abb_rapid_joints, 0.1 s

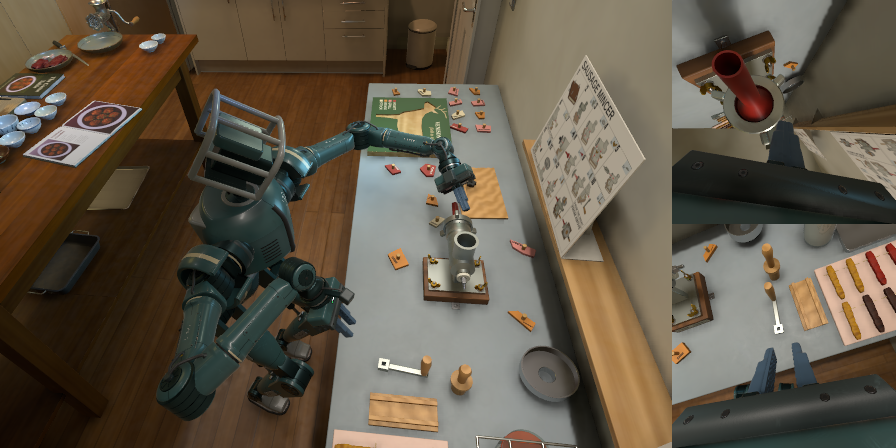R joints 119 63 -89 130 -88 87 60, 407 -214 227, 49 7 -87, 14 -99 0, 23. L joints 78 65 -71 78 -42 52 75, 600 301 195, 52 -77 -38, 74 18 64, 0. Torso joints 306. Base. Camera 597 -687 1118, -27 63 -73, 94 35 -5
T_ROB_R: MoveAbsJ [119.0,63.2,-88.9,130.2,-88.3,87.0,60.2], vmax, fine, tool0;
T_ROB_R: g_MoveTo 23.0;
T_ROB_L: MoveAbsJ [78.4,64.9,-70.8,77.9,-42.3,52.5,75.3], vmax, fine, tool0;
T_ROB_L: g_MoveTo 0.0;
Set_torso [306.5];
Set_base [0.0,0.0,0.0];

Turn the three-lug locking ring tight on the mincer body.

T_ROB_R: MoveAbsJ [119.1,63.3,-88.9,130.3,-88.2,87.0,60.3], vmax, fine, tool0;
T_ROB_L: MoveAbsJ [79.4,62.5,-71.4,77.5,-44.0,51.0,77.3], vmax, fine, tool0;
T_ROB_L: g_MoveTo 0.2;
Set_base [-0.1,0.0,0.0];
